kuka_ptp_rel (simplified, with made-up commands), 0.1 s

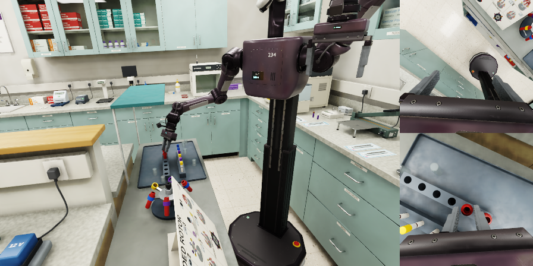R joints -22 33 31 84 -52 -33 38, 375 -534 95, 42 -4 -91, -9 -100 0, 30. L joints -8 144 20 100 -84 54 117, 421 352 608, 0 0 -100, 0 -100 0, 110. Torso joints 942. Base. Camera 1098 518 684, -66 -66 -36, -70 72 -5

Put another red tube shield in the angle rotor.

R: PTP_REL {A1 0.14, A2 -0.07, A3 -0.36, A4 -0.54, A5 0.56, A6 0.24, A7 -0.49}
